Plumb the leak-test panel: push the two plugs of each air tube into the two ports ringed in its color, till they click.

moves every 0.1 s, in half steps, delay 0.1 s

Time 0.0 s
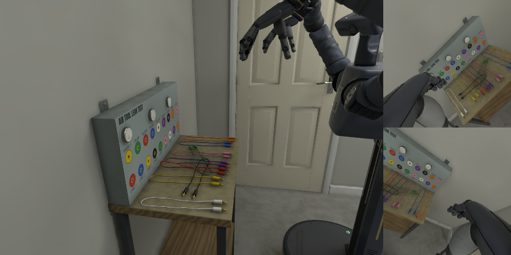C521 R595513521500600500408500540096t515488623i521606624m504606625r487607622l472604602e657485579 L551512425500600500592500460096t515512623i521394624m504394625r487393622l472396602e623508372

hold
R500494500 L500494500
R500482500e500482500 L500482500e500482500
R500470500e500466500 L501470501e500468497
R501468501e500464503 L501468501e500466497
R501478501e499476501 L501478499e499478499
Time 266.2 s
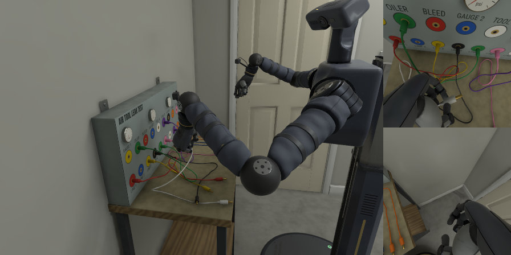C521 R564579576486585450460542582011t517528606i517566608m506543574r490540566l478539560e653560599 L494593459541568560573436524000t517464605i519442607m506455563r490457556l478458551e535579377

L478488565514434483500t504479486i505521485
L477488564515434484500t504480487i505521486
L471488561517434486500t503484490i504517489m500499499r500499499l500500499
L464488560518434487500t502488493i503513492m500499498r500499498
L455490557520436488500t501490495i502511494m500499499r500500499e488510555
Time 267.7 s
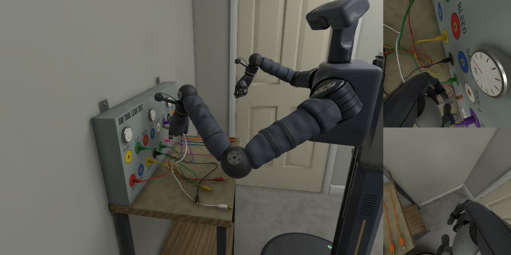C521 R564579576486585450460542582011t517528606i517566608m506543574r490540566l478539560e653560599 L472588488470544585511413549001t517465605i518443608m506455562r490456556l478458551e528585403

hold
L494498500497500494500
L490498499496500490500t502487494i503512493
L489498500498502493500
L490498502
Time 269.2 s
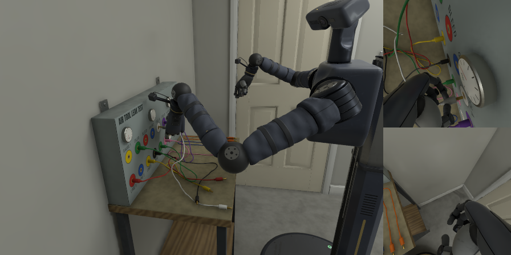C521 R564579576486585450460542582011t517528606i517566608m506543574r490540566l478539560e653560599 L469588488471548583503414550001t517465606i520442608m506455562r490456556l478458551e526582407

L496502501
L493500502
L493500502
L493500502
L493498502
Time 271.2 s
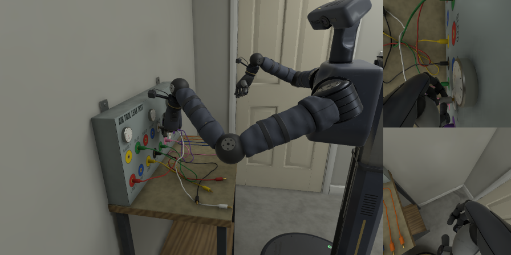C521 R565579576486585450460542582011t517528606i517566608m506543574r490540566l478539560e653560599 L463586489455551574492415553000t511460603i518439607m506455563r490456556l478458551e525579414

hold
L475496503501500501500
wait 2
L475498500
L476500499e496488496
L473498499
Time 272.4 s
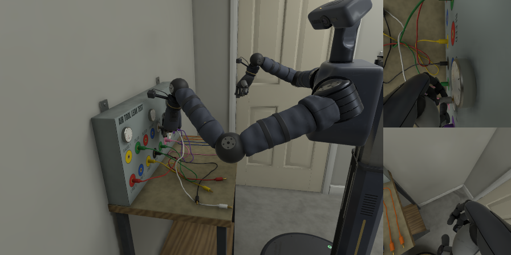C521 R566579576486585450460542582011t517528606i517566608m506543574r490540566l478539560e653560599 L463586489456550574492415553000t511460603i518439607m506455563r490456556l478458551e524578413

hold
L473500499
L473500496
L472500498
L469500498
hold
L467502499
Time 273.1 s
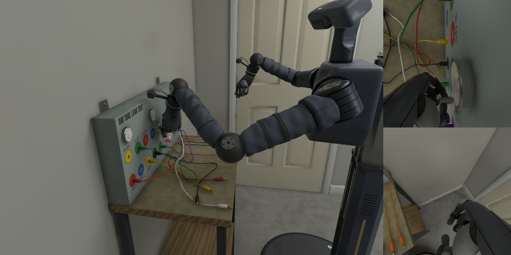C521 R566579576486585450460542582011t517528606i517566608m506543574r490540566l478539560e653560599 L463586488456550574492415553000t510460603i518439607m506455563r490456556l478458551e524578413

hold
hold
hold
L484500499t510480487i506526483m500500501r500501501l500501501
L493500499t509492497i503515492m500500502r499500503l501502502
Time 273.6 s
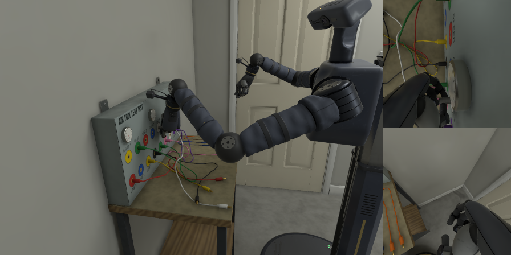C521 R565579576486585450460542582011t517528606i517566608m506543574r490540566l478539560e653560599 L462586489455550574492415553000t511460604i518440607m506455563r490456556l478458551e524578413

L496500499499500499500t506505502i500501499m500500506r500504506l500501505
L501498496499502499500t505511502i499494500m500500508r500504507l500502505
L508492486497510500500t506511502i499493500r500502508
L518488470494522500500t503509501i499494500r500500506l500500502
L532488447489540500500t502503500i500498500m500500502r500500504l501500502
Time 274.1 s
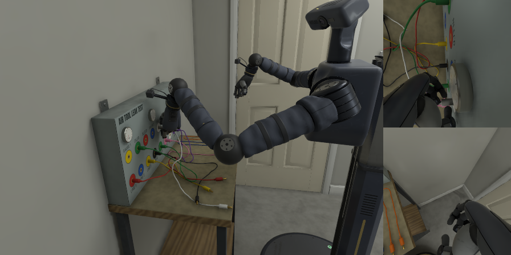C521 R564580576486585450460542582011t517528606i517566608m506543574r490540566l478539560e653560599 L464585485461552576496417555013t518472607i517434607m506455571r490460566l478461557e524578409

L539490432483556503500t500499500i500501500m500501503r500500501
L540496430480564506500
L539502434482566507500r500499499l500500501
L536508440483566509500l500500501
L535512442483566512500
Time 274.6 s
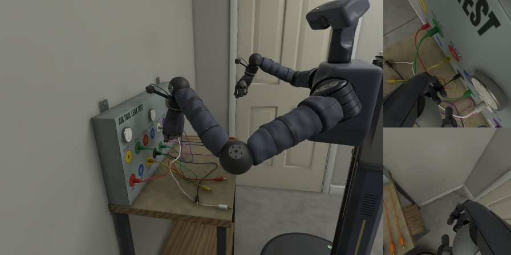C521 R564579576486585450460542582011t517528606i517566608m506543574r490540566l478539560e653560599 L476585467503564577535428559011t518472607i517434607m506456574r490460566l478461559e527576391

L533514443486566514500e519488435
L532516444487566516500
L530516446490566516500
L529516447493568518500
L530516449495568520500
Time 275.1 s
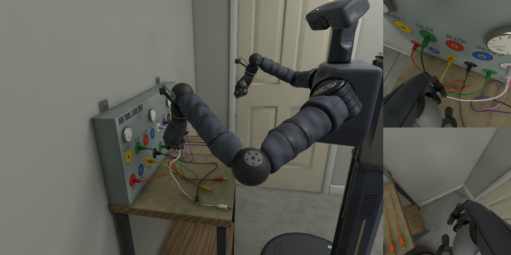C521 R564579576486585450460542582011t517528606i517566608m506543574r490540566l478539560e653560599 L486590452535575556575442531011t518471607i517434607m506456574r490459566l478461559e534574374

L532516447497566520500
L530516446502566518500
L530516446503566520500
L532516447506566520500
L532516447507566518500
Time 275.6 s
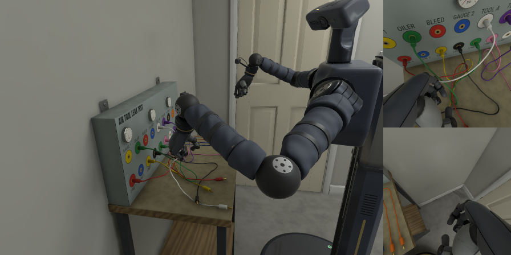C521 R564579576486585450460542582011t517528606i517566608m506543574r490540566l478539560e653560599 L495595436548582531588458477011t518471607i517434607m506456574r490459566l478461559e545570358

L532516447510566515500
L530518449511566514500
L530518449514566514500
L530518449516566513500
L530520449517566508500
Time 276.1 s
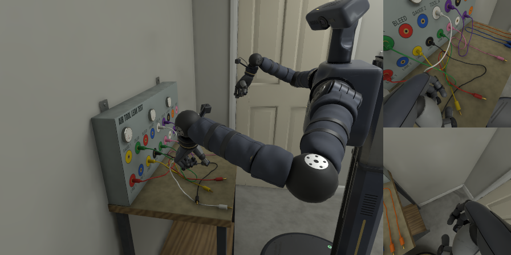C521 R564579576486585450460542582011t517528606i517566608m506543574r490540566l478539560e653560599 L504600421549587510561475425011t518471607i517434607m506456574r490459566l478461559e556563348

L529522450517568505500
L526526453518568504500
L526534456520566503500
L525540460518566501500
L522546469518562498500
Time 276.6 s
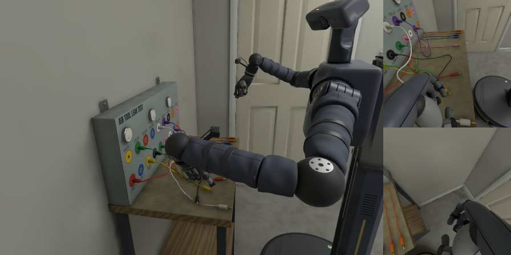C521 R564579576486585450460542582011t517528606i517566608m506543574r490540566l478539560e653560599 L511608408547588496505492400011t518471607i517434607m506456574r490459566l478461559e556568349

L514546480514550497500
L507540490508536497500
L503522497503520497500
L500506500500506500500
hold
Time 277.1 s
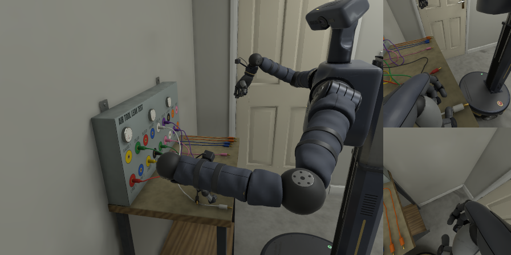C521 R564579576486585450460542582011t517528606i517566608m506543574r490540566l478539560e653560599 L513616405547588489477501403011t518471607i517434607m506456574r490459566l478461559e553576354

hold
L507510498
L513522496500500503500
L518532493500502503500e514492486
L518538493500502503500
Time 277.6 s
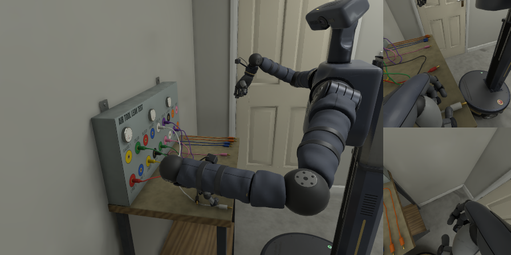C521 R564579576486585450460542582011t517528606i517566608m506543574r490540566l478539560e653560599 L516620404546588489477500403011t518471607i517434607m506456574r490459566l478461559e555575352

L513536496
L506528497
L501522499
L500516500
hold
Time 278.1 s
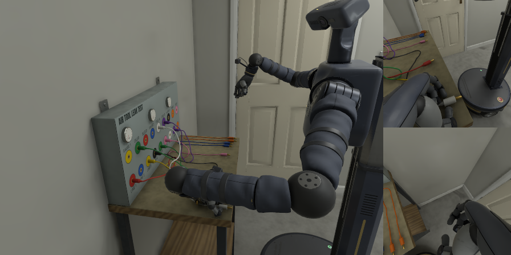C521 R564579576486585450460542582011t517528606i517566608m506543574r490540566l478539560e653560599 L517628403545589489476500403011t518471606i517434607m506456574r490459566l478461559e556577352

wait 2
Lt499497500i500504501
Lt499496500
Li500505500
L501504499t500497500i501505500
Li501505500
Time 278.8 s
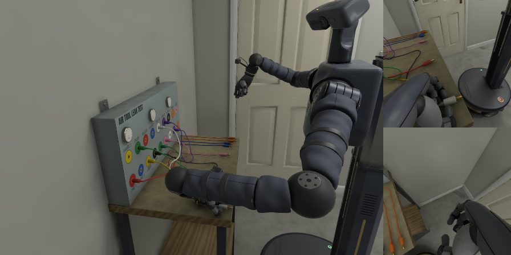C521 R565579576486585450460542582011t517528606i517566608m506543574r490540566l478539560e653560599 L517628404545589489476500403006t518468606i518439608m506456574r490459566l478461559e556577352

Lt500498500i501505500
Lt500498499i500503499
Lt501488494i502512493m500500497r500500497l501500498
Lt503479487i504519486
Lt503477486i505520485m500500497r500500497l501500497
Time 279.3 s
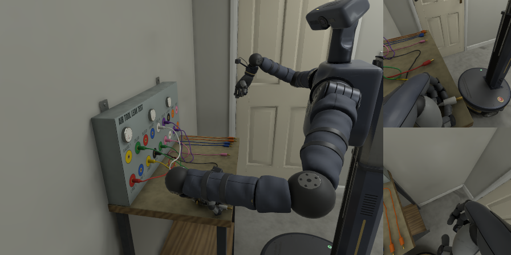C521 R565579576486585450460542582011t517528606i517566608m506543574r490540566l478539560e653560599 L518628403545589489476500403002t518466605i519443607m507456573r490459565l479461558e556577352

L500500500t503476485i505522485m500500497r500500497
L497488497496498501500m500500497r500500497l500500498
L493472493492492503500t503478487i505520487m500500497r500500497l500500498
L486452486486484503500t502482489i504517489m500500497r500500497l500499498
L481440479480478503500t502486492i503513492m500500497l500499498
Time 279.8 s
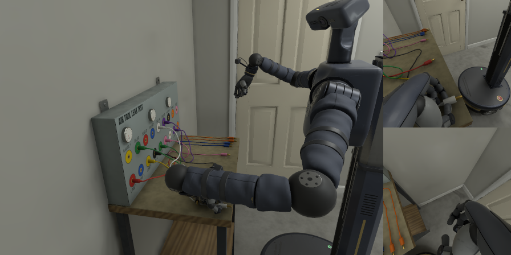C521 R564579576486585450460542582011t517528606i517566608m506543574r490540566l478539560e653560599 L516624402544589487481495402000t518465606i519443607m507456568r490460561l479460555e557573350

L474434475477472503500t501489495i502510495m500500497r500499497l500499498
L469434472479466502500m500500497l500499498
L471442475482468499500t501489494m500500497r500499498l500499498
L479458479484476499500
L489478489492486500500
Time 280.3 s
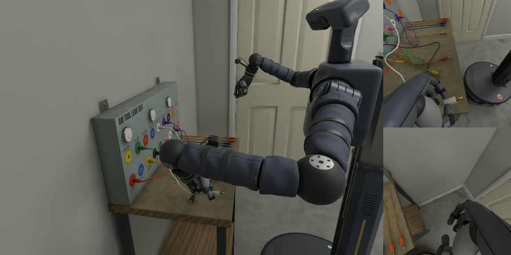C521 R564579576486585450460542582011t517528606i517566608m506543574r490540566l478539560e653560599 L509607395548586483507476403001t517465606i519443607m507456563r490459557l478459551e556563347

L496492496i502511494m500499499r499499499
hold
hold
hold
hold
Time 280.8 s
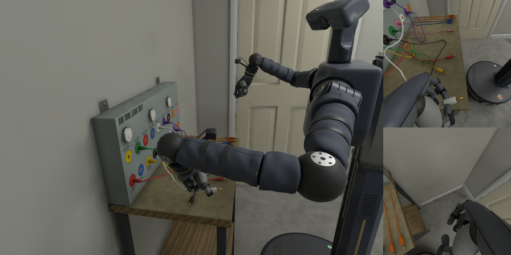C521 R564579576486585450460542582011t517528606i517566608m506543574r490540566l478539560e653560599 L508605394548586482511474404002t517465606i519443607m507455562r490458556l478458551e556563347

hold
L500498500500498500500
L499486504496490499500
L499474513493478499500
L495466540489460497500
L492464571486444495500
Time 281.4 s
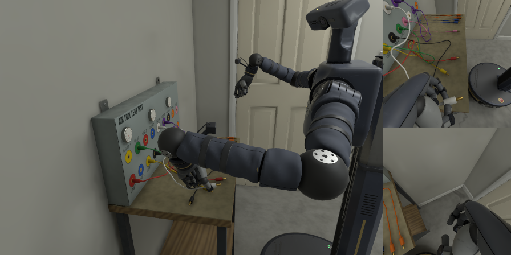C521 R564579576486585450460542582011t517528606i517566608m506543574r490540566l478539560e653560599 L508601398552584487527469409002t517465606i519443607m507455562r490458556l478458551e556561347

L491474598486436492500t503487493i502512493r500499499
L492490612486434489500t503485491i502514491m500500501
L493498613487432487500t503482490i503516490
L497498609487432487500t503480488i504518488
L500498603490430485500t503478486i504520486
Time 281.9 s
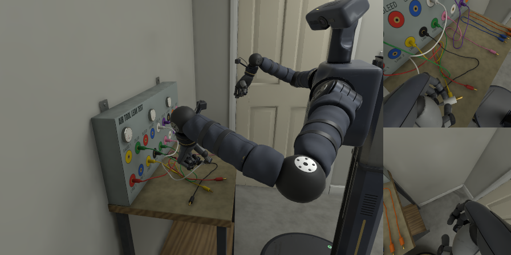C521 R564579576486585450460542582011t517528606i517566608m506543574r490540566l478539560e653560599 L506597428562578511569453445001t518465606i519443607m507455563r490457556l478458551e549569355

L503500600491430483500t504476484i505522484
L503500598496430482500
L503500598497430480500
L504500596497432480500t503476484
L504500590500436483500
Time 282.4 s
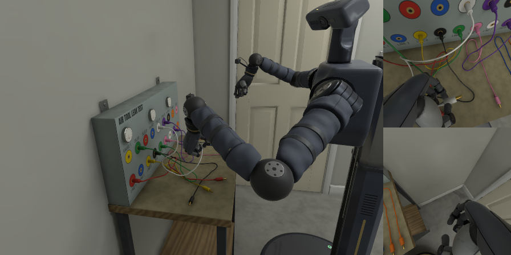C521 R564579576486585450460542582011t517528606i517566608m506543574r490540566l478539560e653560599 L507597456556569546578438498001t519465606i519443607m507455563r490457556l478458551e539577369

L502500555503458489500
L502500518
Lt503478486i505521486m500500499
Lt502482489i504517489r500499499l500499499
Lt502486492i503513492m500499498r500499498
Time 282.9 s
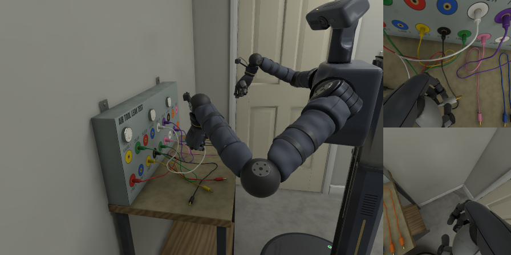C521 R564579576486585450460542582011t517528606i517566608m506543574r490540566l478539560e653560599 L507597464550566557574434512001t518465606i519443607m507455562r490457556l478458551e537580374

Lt501490494i502510494r500499499
L500500523500484497500
L499502561503456489500m500500501
L497506592505438483500
L494510606507432482500
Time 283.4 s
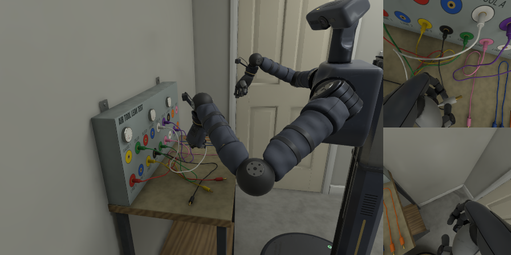C521 R564579576486585450460542582011t517528606i517566608m506543574r490540566l478539560e653560599 L506597476537561570563429529002t518465605i518443607m507454562r490456555l478457550e534584383

L487518610510432484500t501488494i502512494m500501501r500500501l501501501
L480524612513434487500
L481520585510450490500
L491510541504476496500t502485492i503514492
L497502509503492500500t503483490i504516490
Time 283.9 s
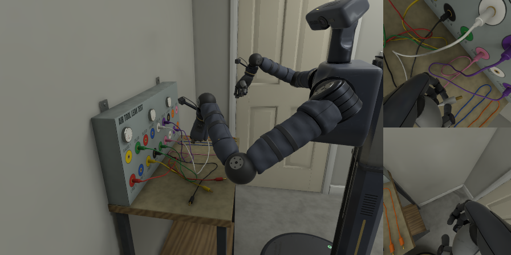C521 R564580576486585450460542582011t517528606i517566608m506543574r490540566l478539560e653560599 L501602501505553584536420548001t518465606i518443607m507455563r490456556l478458551e532591405

Lt502487493i503513493m500500499r500500499
Lt501489494i502511494
hold
hold
L475520537504480499500e499504533
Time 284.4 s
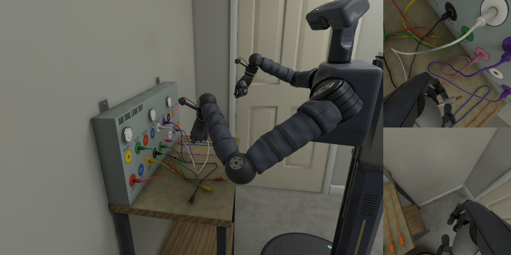C521 R564579576486585450460542582011t517528606i517566608m506543574r490540566l478539560e653560599 L501601501504552585536420548001t518465606i518443607m507455562r490457555l478458551e532591404

L449540576510462496500e501510571
L432540584511454494500t502488493i503512493m500500501
L425532572511454494500t502485492i503514492
L436518546508464497500t502482490i504518489e509506565
L456506522507476498500t502479488i504520487e513510547
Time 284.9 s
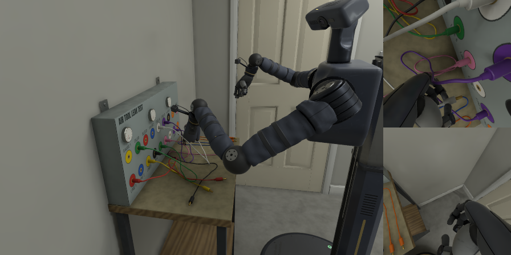C521 R564580576486585450460542582011t517528606i517566608m506543574r490540566l478539560e653560599 L483610519475545586514414550001t518465606i519443607m507455563r490457555l478458551e533593424

L477500506506486500500t503477486i505521485e510508524
hold
Lt503481489i504518489m500499499l500499499
Lt502486492i503514492m500499498r500499499
L500502500t502487493i503513493m500499499
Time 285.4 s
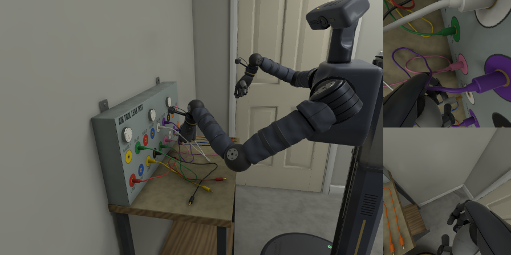C521 R564579576486585450460542582011t517528606i517566608m506543574r490540566l478539560e653560599 L480610519470543585511413548002t518465606i519443608m507454562r490456555l478458550e534594427

L496502501497502494500
L492502503497502492500m500501501r500501501l500501501
L489500506497502494500
L490500504
L492500503
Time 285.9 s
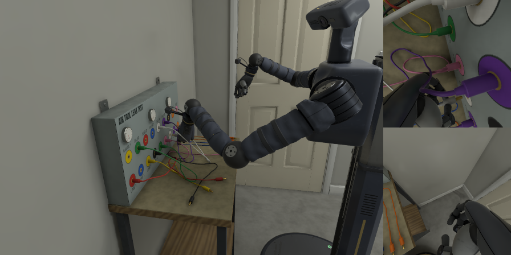C521 R564579576486585450460542582011t517528606i517566608m506543574r490540566l478539560e653560599 L478610520473546584508414550001t518466606i518443608m507455562r490457556l478458551e533592429

L493498502
L494498500
hold
hold
hold
L499498499501498499500
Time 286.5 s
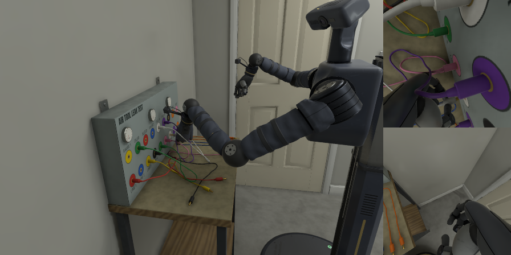C521 R564579576486585450460542582011t517528606i517566608m506543574r490540566l478539560e653560599 L477610520473546584508414550001t518466606i518443608m507455562r490457556l478458551e533591430

L496498499
hold
L494498500
L493500502
L490500502
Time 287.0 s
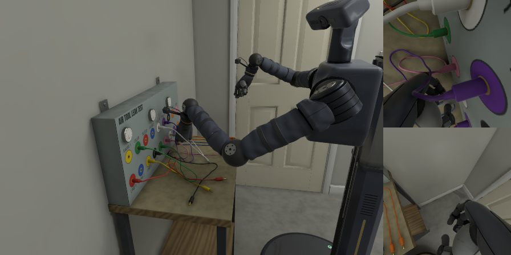C521 R564579576486585450460542582011t517528606i517566608m506543574r490540566l478539560e653560599 L475610521472546584507413549001t518466606i518443608m507455562r490457556l478458551e533591430

L492500500t502483491i504516490
L493500502500498500500t502485492i503515491
L490498502500484500500t502482490i504517489
L487496499499470501500t503479488i504520487
L483496500496468501500t504477485i505522484
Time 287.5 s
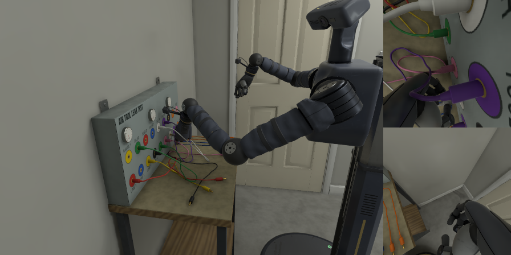C521 R565579576486585450460542582011t517528606i517566608m506543574r490540566l478539560e653560599 L473609521462546580502414550001t516465606i519443608m507455562r490457556l478458551e533591433

L482496502497472500500t505474483i506524482e510500535
L480494500t506472480i506526479e509500531
L477494503499496499500
L475494503499502499500
L473494502t508474481
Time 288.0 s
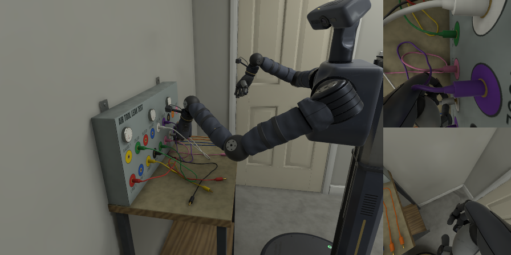C521 R565579576486585450460542582011t517528606i517566608m506543574r490540566l478539560e653560599 L471609521455549575495415552000t513463605i518442608m507455562r490457556l478458551e535590438

L473496502501502501500
L477496503
L476496502
L475494503
hold
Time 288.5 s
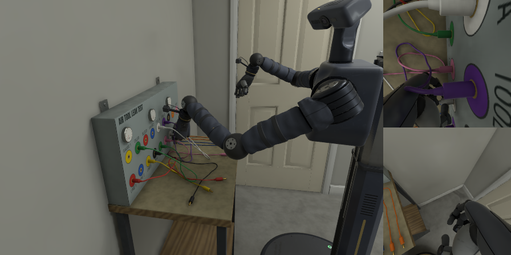C521 R565579576486585450460542582011t517528606i517566608m506543574r490540566l478539560e653560599 L470609522456548575495415552000t512462604i518441608m507455562r490457556l478458551e534589439

hold
L476496502
hold
Lt509477483i506528480
L484498502t508483490i504521487m500501503r500501502l501500501
L492498500t507497499i502507496m500502507r500501504l501502505
L497498500500500500500t505508503i499495500m500501507r500503507l500501506
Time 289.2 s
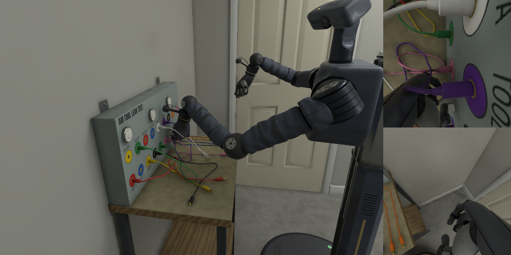C521 R565579576486585450460542582011t517528606i517566608m506543574r490540566l478539560e653560599 L470609521455548575495414552000t512462604i519441608m507456564r490458557l478458551e534590439

L503496497500502500500t505510503i498493500m500500506r500502508l501502507
L513490484497510500500t504511503i498493500r500501507
L528486469493522499500t501505500m499500505r499499505
L556478454489538500500t500501499i500499500r500500503l500500501
L586474447484552502500m500500503r500500501e493514432
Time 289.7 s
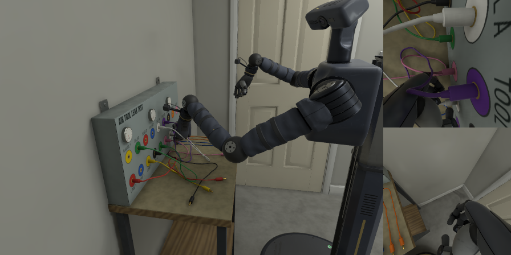C521 R564580576486585450460542582011t517528606i517566608m506543574r490540566l478539560e653560599 L475607517464550579501416554013t518473607i517433607m506457573r490460567l479461559e534592431

L606478458482558504500i500501500r500500499e496512438
L611488475483562506500t500499500e499510455
L597496492483566509500e497502472
L575498500483568512500e491490483
L554498505485568513500
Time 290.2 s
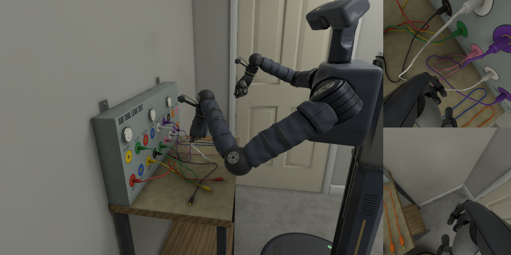C521 R565579576486585450460542582011t517528606i517566608m506543574r490540566l478539560e653560599 L503603509506562578539427556012t518472607i517434607m506457574r490460566l479461559e533593420

L541498507486568514500
L531498508490570516500
L524498510493570518500
L520500511495568520500
L517500511497568520500
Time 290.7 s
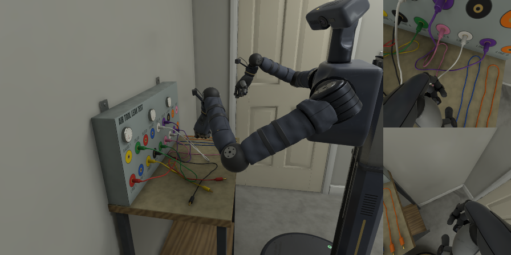C521 R564579576486585450460542582011t517528606i517566608m506543574r490540566l478539560e653560599 L514603511539573555577441524012t518472607i517434607m506457574r490460566l479461559e529588419

L513498513500568520500
L511498514503568520500
L513500513506568520500
L511500511509568520500e493488493
L511500511512568517500e493488496
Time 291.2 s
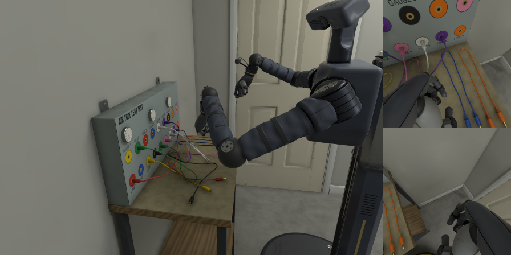C521 R564579576486585450460542582011t517528606i517566608m506543574r490540566l478539560e653560599 L518604513551582526585457468012t518472607i517434607m506457574r490460566l479461559e527585418

L513500513513568515500
L514500514514568514500
L517500514516568513500
L519500512519568510500
L523500511520568508500
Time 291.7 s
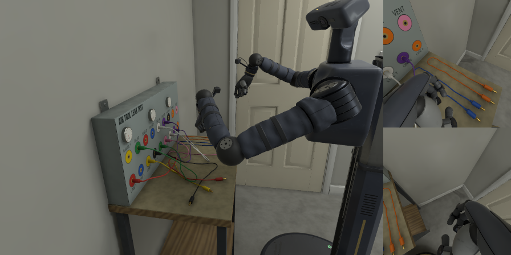C521 R564579576486585450460542582011t517528606i517566608m506543574r490540566l478539560e653560599 L522604516550587504551474418012t518472607i517434607m506457574r490460566l479461559e527584420

L530504510520568505500
L537510511520568503500
L535528509520568500500
L530546507520566497500
L518552504516552496500
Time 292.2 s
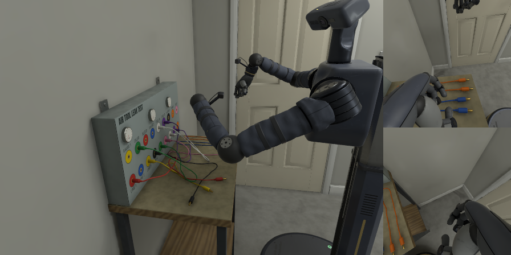C521 R565579576486585450460542582011t517528606i517566608m506543574r490540566l478539560e653560599 L530608518546588489491493401012t518472607i517434607m506457574r490460566l479461559e530587429

L509546503511536497500
L503528500506520500500
hold
L499500499500500500500
hold
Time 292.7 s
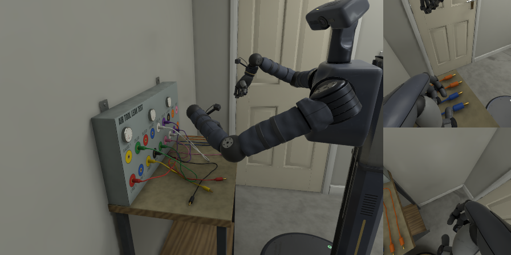C521 R564579576486585450460542582011t517528606i517566608m506543574r490540566l478539560e653560599 L532616518544588485468500405012t518472607i517434607m506457574r490460566l479461559e532588433

L500500500
L501508499502500507500
L501518499504500513500
L503530497506498514500
L503538497506498517500
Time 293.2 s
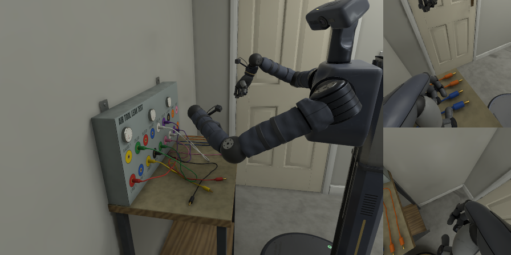C521 R564579576486585450460542582011t517528606i517566608m506543574r490540566l478539560e653560599 L532619518539591487468500405012t518472607i517434607m506457574r490460566l479461559e532591430

L501534499504500513500
L500526500502500507500
L500518500
L503512500
L508508497
